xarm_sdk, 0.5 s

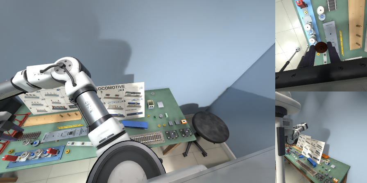R 525 508 215, 2 6 -100, 100 -10 1, 33. Base. Camera 247 -19 675, 66 -16 -73, -23 -97 0
arm.set_servo_cartesian([525.3, 508.2, 214.6, 179.4, -3.5, 84.3])
arm.set_gripper_position(255)
base.move(0.0, 0.0, 0.0)

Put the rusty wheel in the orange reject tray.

arm.set_servo_cartesian([564.5, 397.3, 264.0, 179.5, -5.9, 83.7])
arm.set_gripper_position(0)
base.move(0.0, 0.2, 0.0)
